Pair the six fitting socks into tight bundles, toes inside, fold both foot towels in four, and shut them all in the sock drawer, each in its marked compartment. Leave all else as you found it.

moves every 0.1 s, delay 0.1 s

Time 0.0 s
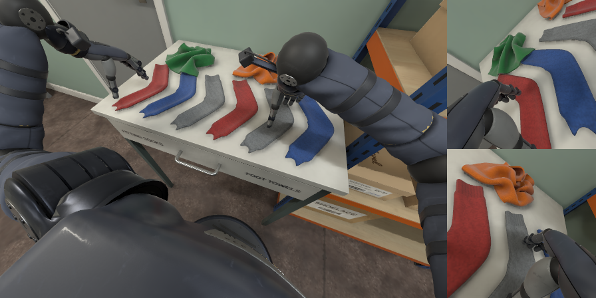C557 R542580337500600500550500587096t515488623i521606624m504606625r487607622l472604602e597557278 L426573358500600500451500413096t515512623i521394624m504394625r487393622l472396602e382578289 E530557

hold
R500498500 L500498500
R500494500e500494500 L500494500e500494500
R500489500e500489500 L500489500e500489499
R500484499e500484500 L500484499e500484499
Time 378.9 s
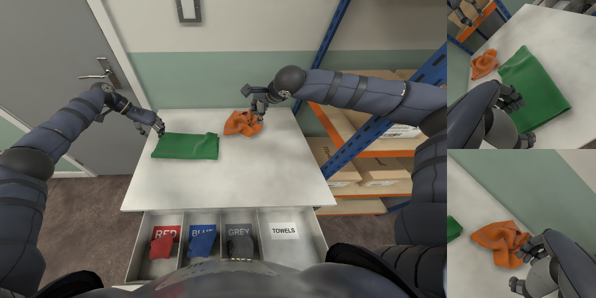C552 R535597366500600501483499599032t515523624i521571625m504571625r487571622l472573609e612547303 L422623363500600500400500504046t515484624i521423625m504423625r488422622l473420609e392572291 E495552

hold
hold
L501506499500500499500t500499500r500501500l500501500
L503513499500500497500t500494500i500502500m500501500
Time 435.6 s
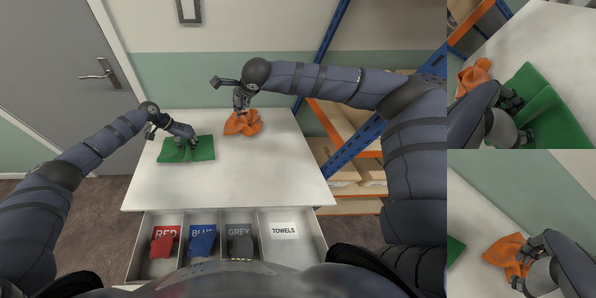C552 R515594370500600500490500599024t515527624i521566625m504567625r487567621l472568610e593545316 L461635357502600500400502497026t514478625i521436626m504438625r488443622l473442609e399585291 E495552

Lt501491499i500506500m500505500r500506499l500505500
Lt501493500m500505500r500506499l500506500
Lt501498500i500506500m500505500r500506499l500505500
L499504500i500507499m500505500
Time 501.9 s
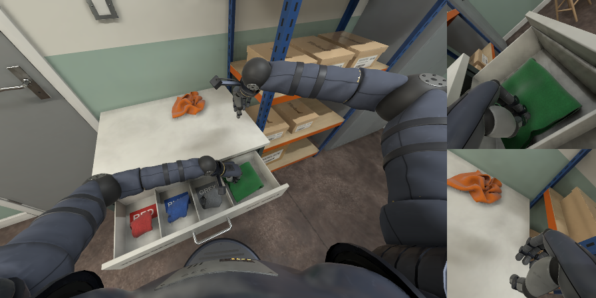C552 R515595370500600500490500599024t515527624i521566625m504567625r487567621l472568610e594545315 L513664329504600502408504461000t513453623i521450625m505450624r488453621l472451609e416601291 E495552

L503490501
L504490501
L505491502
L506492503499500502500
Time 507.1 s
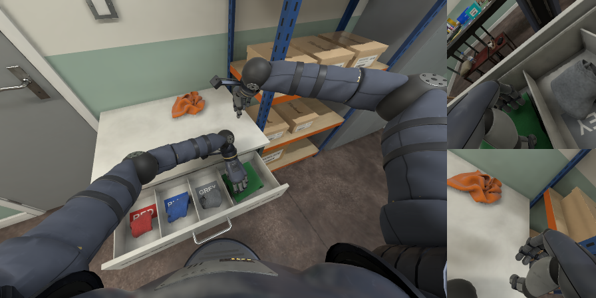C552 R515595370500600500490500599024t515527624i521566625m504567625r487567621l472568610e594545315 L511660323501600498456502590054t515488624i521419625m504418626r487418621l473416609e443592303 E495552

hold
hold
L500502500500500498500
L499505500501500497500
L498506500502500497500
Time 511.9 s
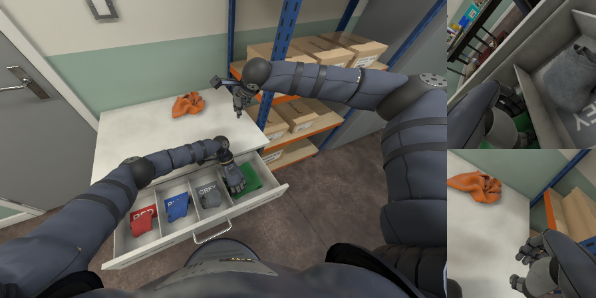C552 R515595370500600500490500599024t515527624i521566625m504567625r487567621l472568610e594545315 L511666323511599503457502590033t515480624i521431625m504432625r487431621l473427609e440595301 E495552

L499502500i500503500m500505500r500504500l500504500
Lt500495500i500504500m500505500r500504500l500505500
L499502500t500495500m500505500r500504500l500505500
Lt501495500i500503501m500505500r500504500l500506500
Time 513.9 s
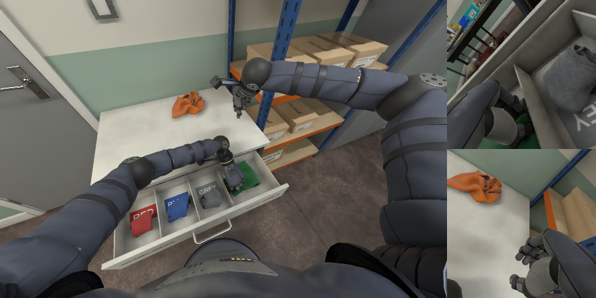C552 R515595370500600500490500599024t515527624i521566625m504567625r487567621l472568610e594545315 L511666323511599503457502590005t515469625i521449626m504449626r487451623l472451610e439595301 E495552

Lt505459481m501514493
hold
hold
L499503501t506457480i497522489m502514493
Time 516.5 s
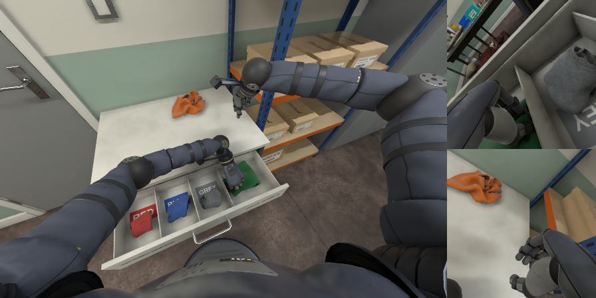C552 R515595370500600500490500599024t515527624i521566625m504567625r487567621l472568610e594545315 L511664323510599503457502590005t514469625i521450626m504449627r487451623l472451610e439595301 E495552

L500491500
L500491500
L500490501499499500500
L500490501
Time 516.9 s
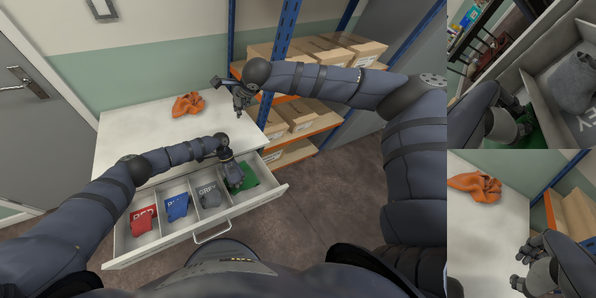C552 R515595370500600500490500599024t515527624i521566625m504567625r487567621l472568610e594545315 L511660323510599502456503590005t514469625i521450626m504449627r487451623l472451610e438593302 E495552

L501491501
L502491501
L504491502
L505492502
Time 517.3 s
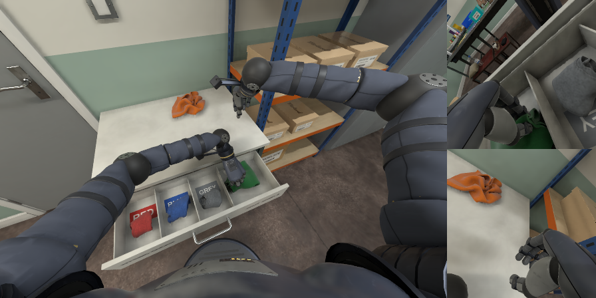C552 R515595370500600500490500599024t515527624i521566625m504567625r487567621l472568610e594545315 L512656324510599502456503590005t514469625i521450626m504449627r487451623l472451610e438592303 E495552

L505492502
L505492502
L505493503
L504495503
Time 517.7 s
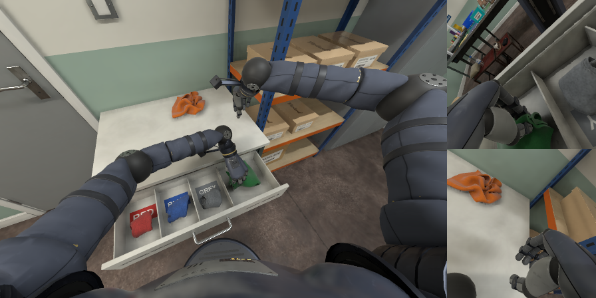C552 R515595370500600500490500599024t515527624i521566625m504567625r487567621l472568610e594545315 L514653325510599502456503590005t514469625i521450626m504449627r487451623l472451610e440590304 E495552

L502497501
L501499500
hold
hold
L503501501
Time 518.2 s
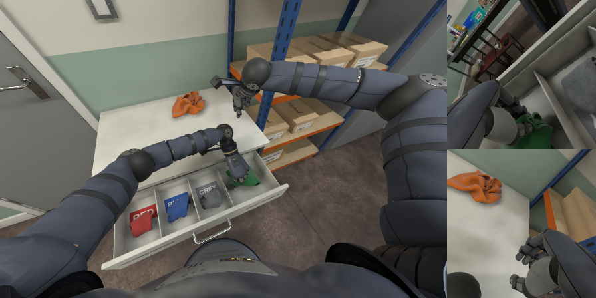C552 R515595370500600500490500599024t515527624i521566625m504567625r487567621l472568610e594545315 L515652325510599502456503590005t514469625i521450626m504449627r487451623l472451610e440590304 E495552

L507502503501500500500
L507503503
L505503502501500501500
L503505501
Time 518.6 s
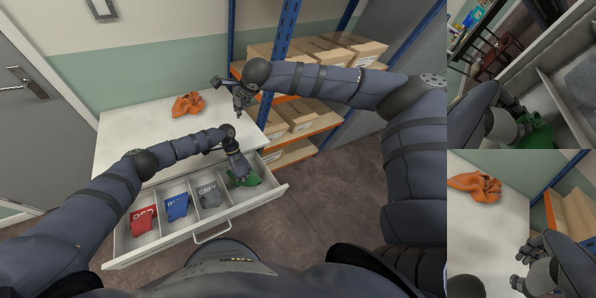C552 R515595370500600500490500599024t515527624i521566625m504567625r487567621l472568610e594545315 L517653326510599503456502590005t514469625i521450626m504449627r487451623l472451610e444590304 E495552

L501506501500500502500
L500508501499500502500
L500509501499500502500
L500509500499500503500
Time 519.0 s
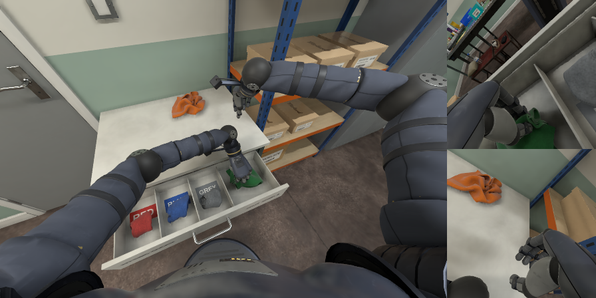C552 R515595370500600500490500599024t515527624i521566625m504567625r487567621l472568610e594545315 L518657327507600502456502590005t514469625i521450626m504449627r487452623l472451610e447591304 E495552

L500510500
L500510500499500502500
L500509500
L500505500500500501500
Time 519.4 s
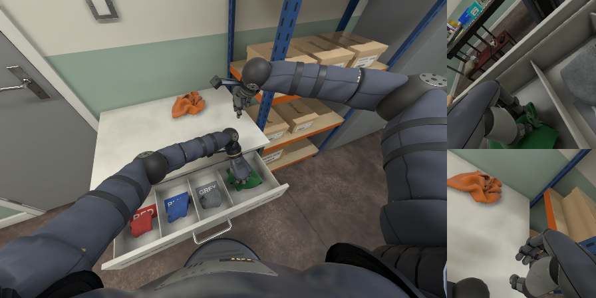C552 R515595370500600500490500599024t515527624i521566625m504567625r487567621l472568610e594545315 L518661327504600500456502590005t514469625i521450626m504449627r487452623l472451610e451592303 E495552

hold
L500500500
hold
Lt505459481i497522489r501501499
Lt503472489i499510495m500503496r500493501l498493501
Lt501497498i500488501m500484500r499481501l497479502
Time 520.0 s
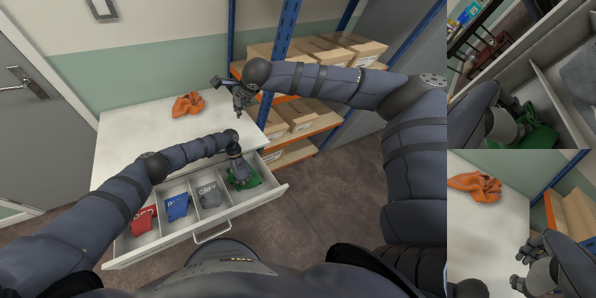C552 R515595370500600500490500599024t515527624i521566625m504567625r487567621l472568610e594545315 L518661327504600500456501590005t515469625i522449626m504449627r487451622l472451610e451592303 E495552

L500501500t500517500i500472500m500474500r499473500l498471500
Lt500522499i499476499m501479499r500473499l501478499
Lt500520499i499480498m501485498r502485498l502488498
Lt500508499i499492499l502493499
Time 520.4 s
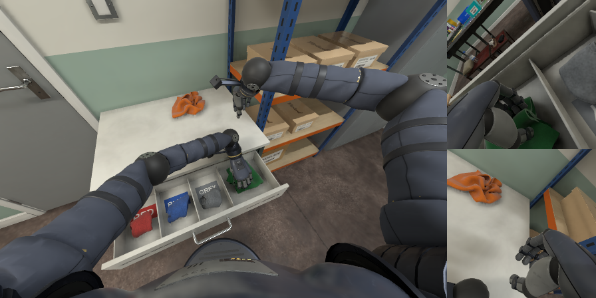C552 R515595370500600500490500599024t515527624i521566625m504567625r487567621l472568610e594545315 L518662327504600500456501590046t515484624i521423626m504424626r486421623l471421610e451592303 E495552

Lt500501500i500498500m500496500r501499499
hold
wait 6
L499501500
hold
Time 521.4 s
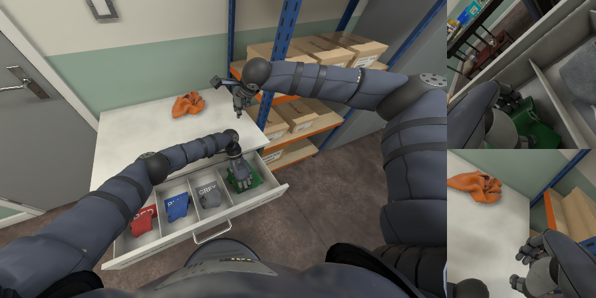C552 R515595370500600500490500599024t515527624i521566625m504567625r487567621l472568610e594545315 L518662327504600500456501590054t515488624i521419625m504418625r488418621l472416610e451592303 E495552

hold
L500501501
hold
L500501500499500500500
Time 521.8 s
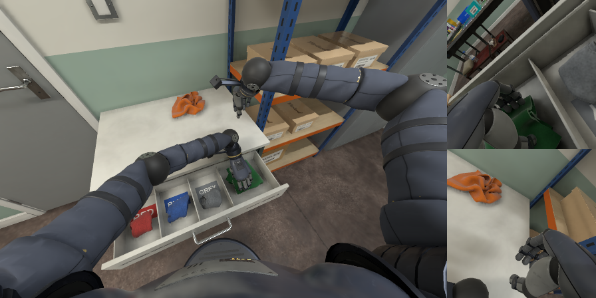C552 R515595370500600500490500599024t515527624i521566625m504567625r487567621l472568610e594545315 L517662327504600500456501590054t515487624i521419625m504418625r488418621l472416610e452592303 E495552

hold
hold
hold
L499501500
hold
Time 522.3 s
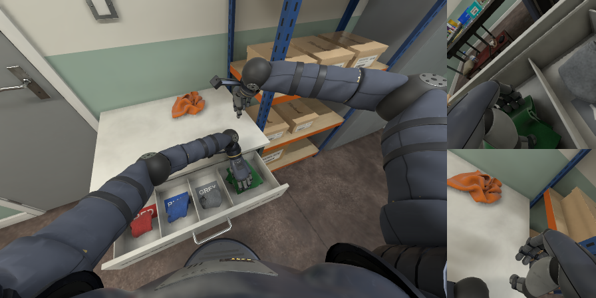C552 R515595370500600500490500599024t515527624i521566625m504567625r487567621l472568610e594545315 L517663327504600500456502590054t515487624i521419625m504418625r488418621l472416610e452593303 E495552

hold
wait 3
L500495500500498500500e495495503
L499489500500497501500t501501501
L499485500500496502500
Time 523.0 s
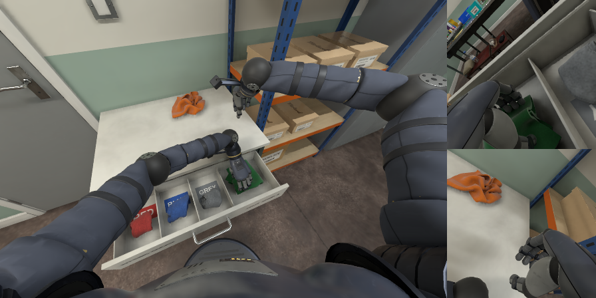C552 R515595370500600500490500599024t515527624i521566625m504567625r487567621l472568610e594545315 L517661327503600500455502589054t515488624i521419625m504418625r488418621l472416610e450591304 E495552

L500485499500495502500
L499486499500495501500t500499500
L499486499500495501500
L498486500500491501500
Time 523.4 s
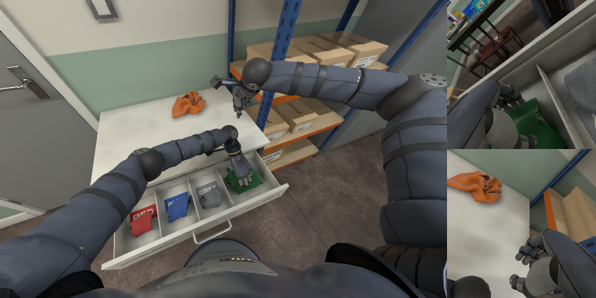C552 R515595370500600500490500599024t515527624i521566625m504567625r487567621l472568610e594545315 L517655327501600500448500586055t515488625i521419625m504418625r488418621l472416610e445589305 E495552

L498487499500487500500
L495488499500485500500
L494488498499484500500
L494488498499484500500
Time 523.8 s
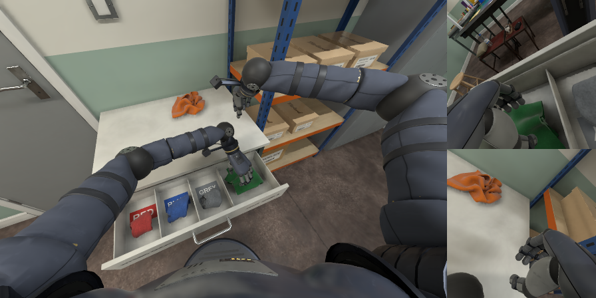C552 R515595370500600500490500599024t515527624i521566625m504567625r487567621l472568610e594545315 L515649327500600500432500574054t515488625i521419625m504418625r488418621l472416610e436589304 E495552

L493489498500484500500e475496498
L493489498500483500500e474495497
L492489498500483500500e475496496
L492489498500483500500e476497495
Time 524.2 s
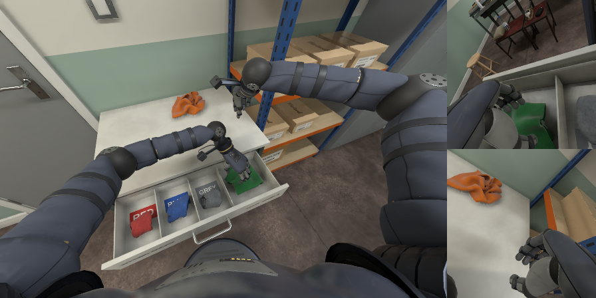C552 R515595370500600500490500599024t515527624i521566625m504567625r487567621l472568610e594545315 L512644326500600500416500554054t515488625i521419625m504418625r488418621l472416610e425587303 E495552

L493490498500483500500e477496495
L493490499500483499500
L493490499500483500500
L493490498500483500500
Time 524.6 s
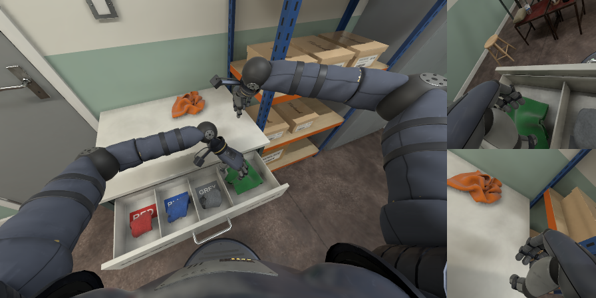C552 R515594370500600500490500599024t515527624i521566625m504567625r487567621l472568610e594544315 L509639325500600500405500530054t515488625i521419625m504418625r488418621l472416610e416585301 E495552

L493491498500483500500
L494492499500484500500
L494492499500484500500
L494492499500484500500
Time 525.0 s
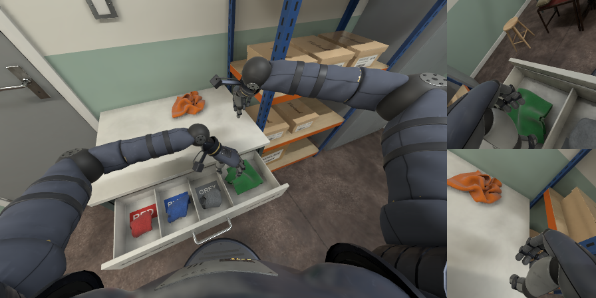C552 R515594370500600500490500599024t515527624i521566625m504567625r487567621l472568610e594545315 L506635325500600500400500506054t515488625i521419625m504418625r488418621l472416610e409583298 E495552

L493492500500485500500
L494493500500486500500
L494494499500486500500e491495496
L495494499499487500500
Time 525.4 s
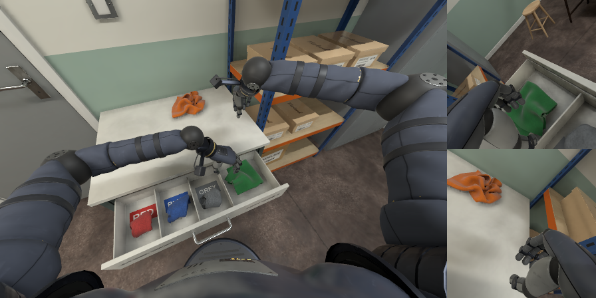C552 R515594370500600500490500599024t515527624i521566625m504567625r487567621l472568610e594544315 L504632325500600501402500483054t515488625i521419625m504418625r488418621l472416610e404581296 E495552

L495494500500487500500
L495495499500488500500
L495496499500490500500
L497498500500494500500
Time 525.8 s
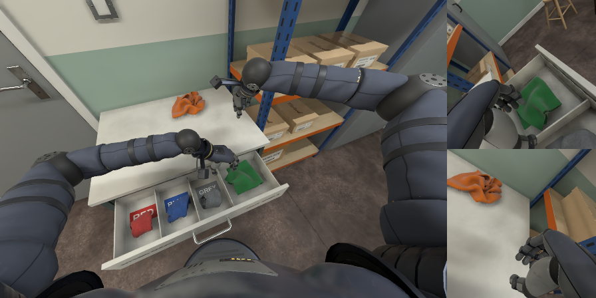C552 R515595370500600500490500599024t515527624i521566625m504567625r487567621l472568610e594545315 L501630324500600500407500463054t515488625i521419625m504418625r488418621l472416610e401582294 E495552

hold
hold
hold
L503503500500505500500t500497499i500502500m500501500r500502500l500502500
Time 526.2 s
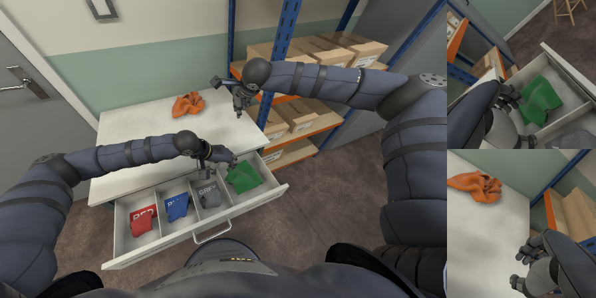C552 R515595370500600500490500599024t515527624i521566625m504567625r487567621l472568610e594545315 L501630324500600500408500461054t515488625i521419625m504418625r488418621l472416610e401582294 E495552

L506506500500510500500t500488498i500507499m500503499
L508508501500512500500t500495500i500503500m500502500
L509509501500513500500t500502500i500499500
L508509501500515500500
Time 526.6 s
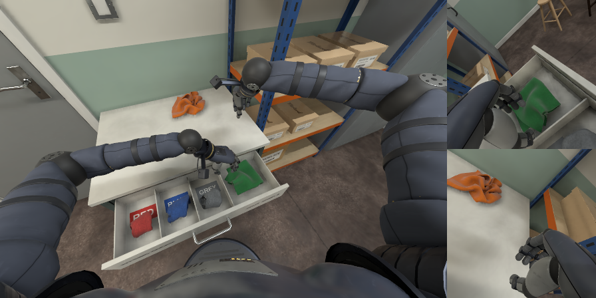C552 R515595370500600500490500599024t515527624i521566625m504567625r487567621l472568610e594545315 L504633325500600500403500477045t515482624i521422625m504420625r488420621l472418610e405582296 E495552

L508510501500515500500
L508511501500515500500t500502500
L508512501500516500500
L508512501500517500500
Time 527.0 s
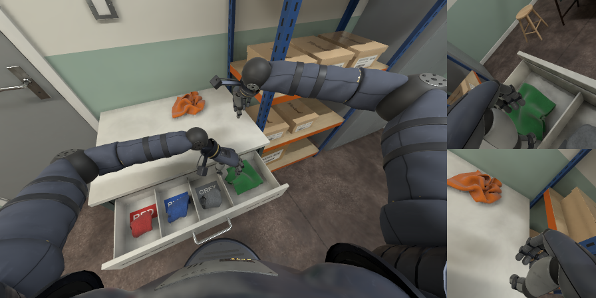C552 R515595370500600500490500599024t515527624i521566625m504567625r487567621l472568610e594545315 L508638325500600500400500501050t515485624i521421625m504420625r488420621l472418610e410584299 E495552

L508512501500518500500
L508513501500518500500
L507513501499518499500
L507513501499518499500
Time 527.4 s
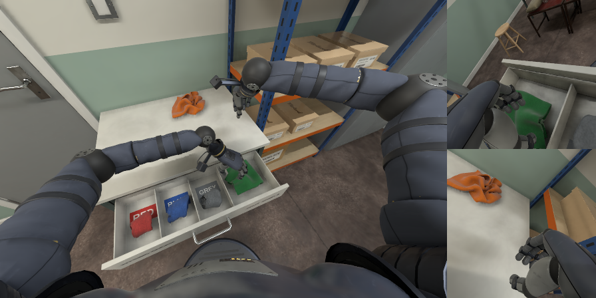C552 R515595370500600500490500599024t515527624i521566625m504567625r487567621l472568610e594545315 L511644326500600499404501528050t515485624i521421625m504420625r488420621l472418610e418587301 E495552

L508513502500518499500
L508513502500517498500e523504505
L507513501499517498500
L505514501499517498500
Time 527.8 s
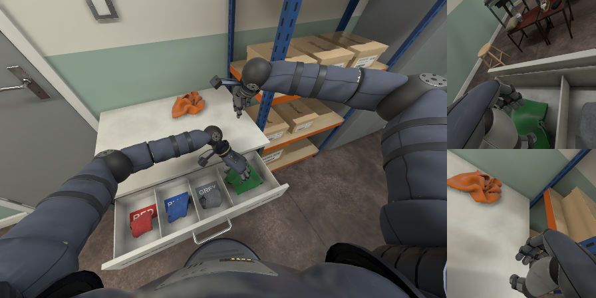C552 R515595370500600500490500599024t515527624i521566625m504567625r487567621l472568610e594545315 L514650326502600498415503553050t515485624i521421625m504420625r488420621l472418610e428589303 E495552

L503514500499516498500
L501514501499512499500
L500515501500508499500
L500515500500504499500
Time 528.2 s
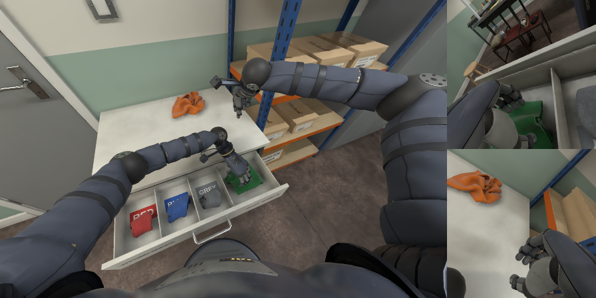C552 R515595370500600500490500599024t515527624i521566625m504567625r487567621l472568610e594545315 L515656327504600496427506568050t515485624i521421625m504420625r488420621l472418610e436592303 E495552

L500514500499501499500
L500514500499500499500
L500513500499500499500
L500508500
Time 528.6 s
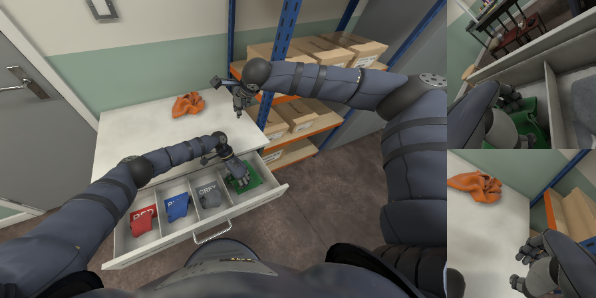C552 R515595370500600500490500599024t515527624i521566625m504567625r487567621l472568610e594545315 L515662327506600494428508569050t515485624i521421625m504420625r488420621l472418610e439595301 E495552

hold
hold
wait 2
L500501500
hold
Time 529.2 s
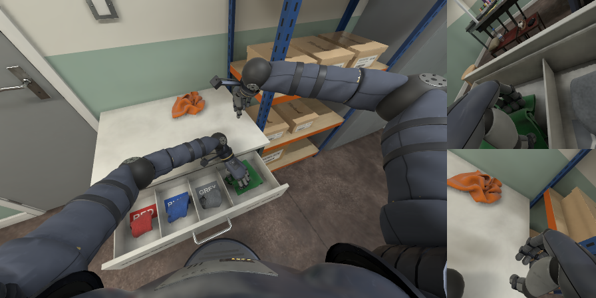C552 R515595370500600500490500599024t515527624i521566625m504567625r487567621l472568610e594545315 L515663327506600494428508568050t515485624i521421625m504420625r488420621l472418610e440596301 E495552

L500502500
hold
L500501500
L500501500
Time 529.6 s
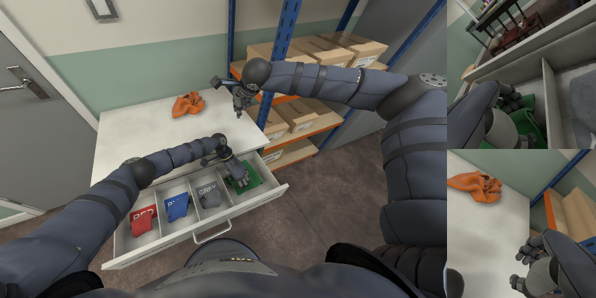C552 R515595370500600500490500599024t515527624i521566625m504567625r487567621l472568610e594545315 L515664327506600494428508568050t515485624i521421625m504420625r488420621l472418610e440596301 E495552

L500502499
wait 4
L500501500t500500501
Lm499501500
L500502500
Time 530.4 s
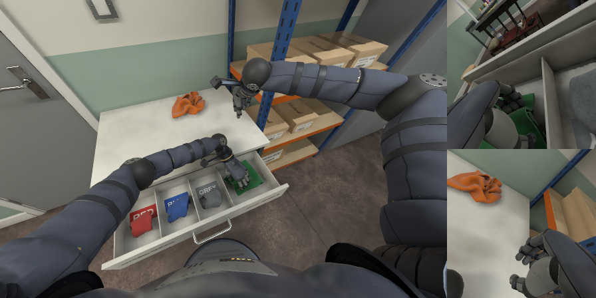C552 R515595370500600500490500599024t515527624i521566625m504567625r487567621l472568610e594545315 L515664326506600494428508568050t515485625i521421625m504421625r488420621l472418610e440596301 E495552

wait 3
L500501500
Lt500501499
Lm501500500
hold
L500501500
hold
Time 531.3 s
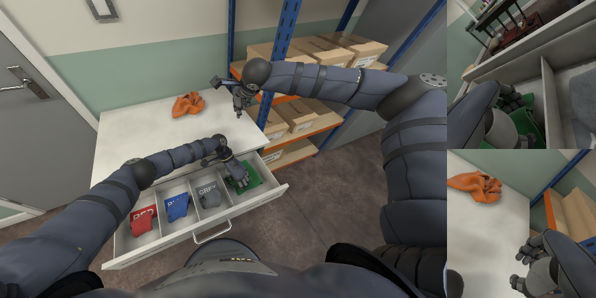C552 R515595370500600500490500599024t515527624i521566625m504567625r487567621l472568610e594545315 L515665327506600494428508568050t515486624i521421625m504421625r488420621l472418610e440596301 E495552

L500501500500501500500t500510500i500491500m500490500r500492500l500492499
L501501500500503500500t500521500i500483500m500479500r500484500l501487498
L501501499500504500500t500527498i500484500m500473498r500484500l501486496
L501500499500505500500t501523497i500490500m500478498r500485499
L501500500501505501500t501514496i500494500m500486498r499488499l499494497
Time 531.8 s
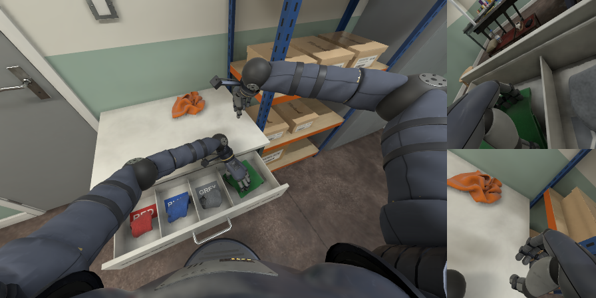C552 R515595370500600500490500599024t515527624i521566625m504567625r487567621l472568610e594545315 L516665326506600494431508572093t515508624i521404625m504397624r488404622l473404606e443596301 E495552

L502501500501505500500m500503501
L502501499500506500500t500494502i500503501m500505502r500502500l499500500
L501501499500506500500t499476506i500512501m500509502r500508501l500501501
L501501500501505501500t500462506i499520501m500511501r500508501
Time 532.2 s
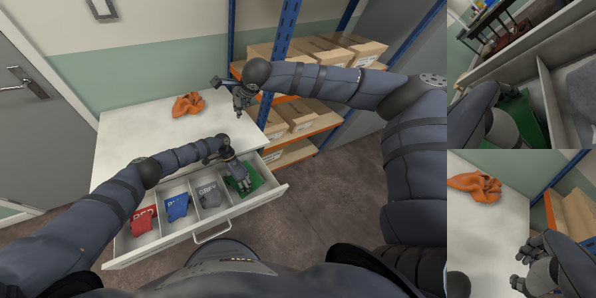C552 R515595370500600500490500599024t515527624i521566625m504567625r487567621l472568610e594545315 L516665326505600494437508577096t516514622i521402626m504395625r487398621l473403606e446595301 E495552

L501501499501505501500t501461503i499519500m500512500r500506500l500501501
L501500499501505500500t501478500i500511499r500505500l500503501
L500501500500505500500t500499498i500503499m500504500r500507500l500506502
L501501500500505501500t500487494i500521497m500525499r500514500l500512502
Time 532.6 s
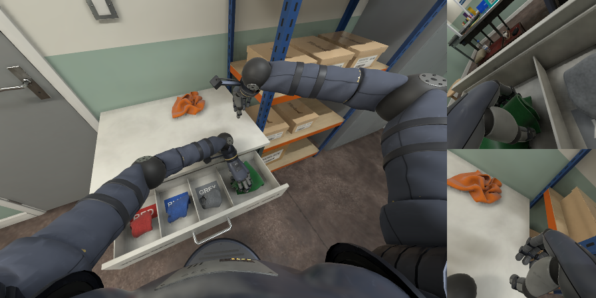C552 R515595370500600500490500599024t515527624i521566625m504567625r487567621l472568610e594545315 L516666326504600495443507582045t516475627i520422626m504407625r487406621l473408608e449595302 E495552

L502500500501505501500t500491495i500519498m500523499r500520500l499516501
L501500500501505501500t500496498i500512499m500516499r500524500l499521499
L501501499500505500500t499504500r500517500l499516499
L501501499500505500500t499504501r500511500
